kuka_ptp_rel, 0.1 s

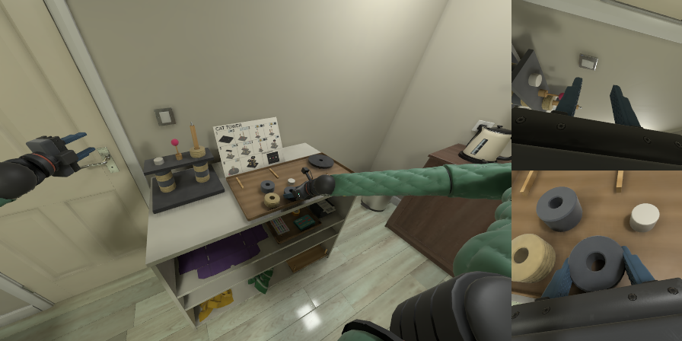R joints 96 84 -123 123 -143 26 49, 677 -446 886, 70 26 -67, 35 -94 0, 67. L joints 61 67 -57 119 15 -25 -25, 840 295 1221, 90 -43 0, 0 0 100, 44. Torso joints 690. Base. Head -22 34. Camera 142 -34 1467, 76 -31 -57, -38 -93 0

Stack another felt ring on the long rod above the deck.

R: PTP_REL {A1 0.13, A2 -0.02, A3 0.01, A4 -0.08, A5 0.44, A6 0.01, A7 -0.34}
R: GRIP(57.1)
